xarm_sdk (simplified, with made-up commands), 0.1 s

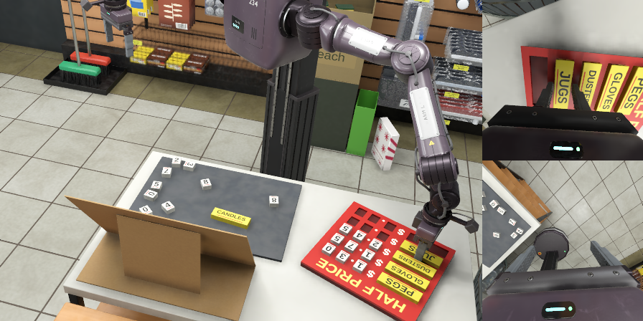R 463 -201 331, 0 0 -100, 0 -100 0, 110. L 129 759 34, 0 0 -100, 97 24 0, 37. Base. Camera 1156 1171 1084, -52 -59 -62, -77 63 5
right.set_servo_cartesian([462.5, -201.3, 331.2, 179.9, 0.1, 0.0])
right.set_gripper_position(850)
left.set_servo_cartesian([129.3, 759.5, 34.0, -179.9, 0.2, 104.2])
left.set_gripper_position(285)
base.move(0.0, 0.0, 0.0)

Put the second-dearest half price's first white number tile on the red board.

right.set_servo_cartesian([462.6, -201.3, 331.1, 180.0, 0.1, 0.0])
left.set_servo_cartesian([129.8, 757.5, 47.7, -179.9, 0.1, 104.2])
left.set_gripper_position(262)
